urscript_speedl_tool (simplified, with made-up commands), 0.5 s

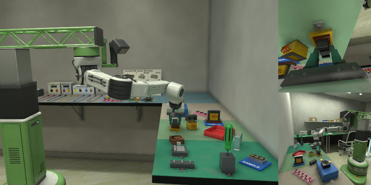R 200 386 1255, 6 89 45, -99 0 13, 40. Base. Camera 1275, 0 16 99, 100 2 0

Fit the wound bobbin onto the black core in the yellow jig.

speedl(in_tool([-0.021, -0.129, -0.092, -0.18, 0.03, -0.37]), a=5)
rq_move(88)
set_base([0.000, 0.000, 0.000])
